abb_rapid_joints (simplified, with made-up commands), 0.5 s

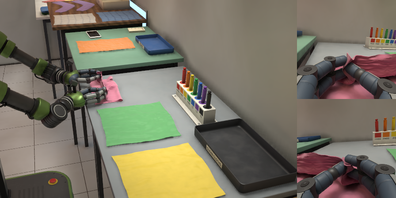R joints -9 -24 76 124 -58 -50, 406 -76 36, 97 25 5, 25 -97 -1, 0, tips 0 -7 143, 12 6 145, -12 7 145. L joints -5 -22 74 119 -62 -48, 415 82 34, 96 -26 6, -27 -96 0, 0, tips 0 7 143, 12 -7 145, -12 -6 145. Torso joints 680. Base. Camera 217 -1310 634, 26 85 -46, 95 -30 0
T_ROB_R: MoveAbsJ [-9.5,-24.0,76.0,123.7,-57.8,-50.5], v10, fine, tool0;
T_ROB_R: g_MoveTo 0.0;
T_ROB_R: Set_thumb [0.0,-6.9,143.1];
T_ROB_R: Set_index [11.5,5.9,145.1];
T_ROB_R: Set_middle [-11.5,6.9,145.1];
T_ROB_L: MoveAbsJ [-4.6,-22.3,74.4,118.6,-61.9,-48.4], v10, fine, tool0;
T_ROB_L: g_MoveTo 0.0;
T_ROB_L: Set_thumb [0.0,6.6,143.2];
T_ROB_L: Set_index [11.5,-6.9,145.3];
T_ROB_L: Set_middle [-11.5,-5.8,145.1];
Set_torso [680.3];
Set_base [0.0,0.0,0.0];

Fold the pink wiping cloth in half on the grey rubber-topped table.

T_ROB_R: MoveAbsJ [-10.2,-26.0,76.9,124.9,-58.0,-51.9], v30, fine, tool0;
T_ROB_R: g_MoveTo 37.4;
T_ROB_R: Set_thumb [0.0,-27.5,145.2];
T_ROB_R: Set_index [11.5,26.5,146.0];
T_ROB_R: Set_middle [-11.5,26.4,146.1];
T_ROB_L: MoveAbsJ [-4.8,-24.5,75.6,119.2,-62.2,-49.5], v30, fine, tool0;
T_ROB_L: g_MoveTo 38.5;
T_ROB_L: Set_thumb [0.0,28.6,145.5];
T_ROB_L: Set_index [11.5,-26.8,146.3];
T_ROB_L: Set_middle [-11.5,-26.8,146.1];
Set_base [0.0,0.2,0.0];
